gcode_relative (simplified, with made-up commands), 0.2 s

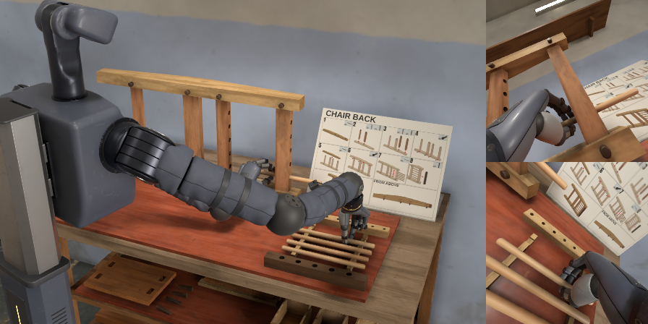R 625 -411 33, -16 -5 -99, 95 26 -17, 9, tips 15 34 124, 24 59 125, 6 59 125, -10 41 57, -21 41 53. L 681 -93 118, 94 -6 -33, -33 -9 -94, 10, tips 15 -34 124, 23 -59 125, 6 -59 125, -10 -40 62, -21 -40 56. Base. Camera -703 -1148 1000, 69 58 -43, 64 -77 -1

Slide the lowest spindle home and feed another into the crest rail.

T1 G91 G1 X0.1 Y-0.1 Z0.9 A0.0 B0.0 C0.0 S0.0
T1 M100 (thumb) -1.2 0.2 0.1
T1 M100 (ring) -0.5 0.8 -0.9
T1 M100 (little) -0.3 0.8 -1.8
T2 G91 G1 X0.0 Y0.3 Z-0.1 A0.0 B0.0 C0.0 S0.0
T2 M100 (ring) 0.0 0.2 -1.3
T2 M100 (little) 0.4 -0.6 -1.1
